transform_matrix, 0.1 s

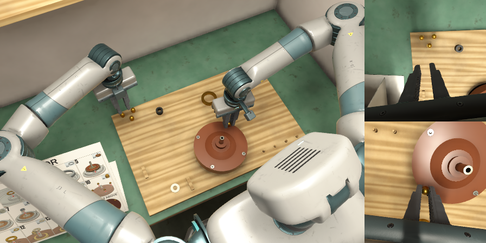R 444 -128 83, 0 0 -100, 9 100 0, 16. L 607 199 177, 0 0 -100, 11 -99 0, 21. Base. Camera 21 214 1128, 42 -16 -89, -41 -91 -3
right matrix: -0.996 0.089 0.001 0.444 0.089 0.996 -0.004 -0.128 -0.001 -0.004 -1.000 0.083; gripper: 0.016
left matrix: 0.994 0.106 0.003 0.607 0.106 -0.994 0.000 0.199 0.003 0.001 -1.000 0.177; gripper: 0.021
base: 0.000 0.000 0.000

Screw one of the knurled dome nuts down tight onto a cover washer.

right matrix: -0.724 0.690 -0.003 0.443 0.690 0.724 -0.004 -0.128 -0.001 -0.005 -1.000 0.082; gripper: 0.001
left matrix: 0.994 0.106 0.004 0.607 0.106 -0.994 0.000 0.199 0.004 0.001 -1.000 0.177
